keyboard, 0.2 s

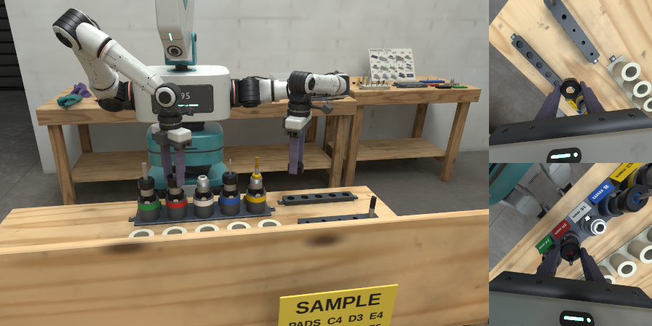R -210 477 993, 0 100 0, 75 0 -66, 50. L 164 445 1026, 0 100 0, -40 0 -92, 49. Base. Camera 611, 0 39 92, 100 -1 0

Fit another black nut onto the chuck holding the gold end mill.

R> e16 x10 L> a32 r25 w3 q9 x10
